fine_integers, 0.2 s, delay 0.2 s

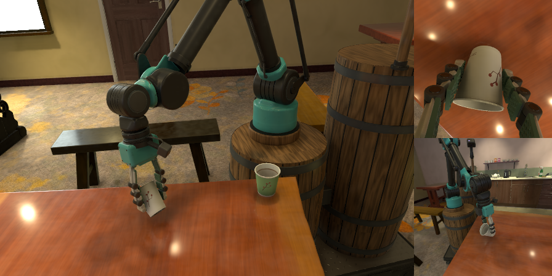R 701 344 65, -6 13 -99, 83 55 2, 52. Camera 665 985 560, -16 -87 -47, -98 21 -5
70055,34437,6511,-14266,-26704,-1293,5209

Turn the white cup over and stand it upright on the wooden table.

67019,36608,6508,-15086,-29254,757,5168
